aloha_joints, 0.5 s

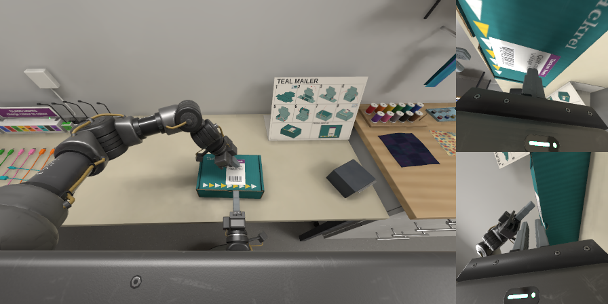R joints -17 2 -67 104 64 10 -101, 347 -28 108, 100 1 -2, -2 0 -100, 14. L joints 65 16 -81 94 -64 -13 66, 476 -34 109, -1 -50 -86, 100 -2 0, 0. Torso joints 857. Base. Head 0 55. Camera 122 0 702, 57 0 -82, 0 -100 0
[1.136, 0.272, -1.409, 1.635, -1.113, -0.234, 1.149, 0.00, -0.294, 0.042, -1.172, 1.821, 1.125, 0.174, -1.764, 0.13, 0.857, 0.000, 0.000, 0.000, 0.001, 0.961]

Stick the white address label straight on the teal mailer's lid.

[1.095, 0.280, -1.424, 1.663, -1.092, -0.274, 1.145, 0.00, -0.312, 0.053, -1.209, 1.827, 1.159, 0.197, -1.762, 0.13, 0.857, 0.000, 0.000, 0.000, 0.001, 0.960]
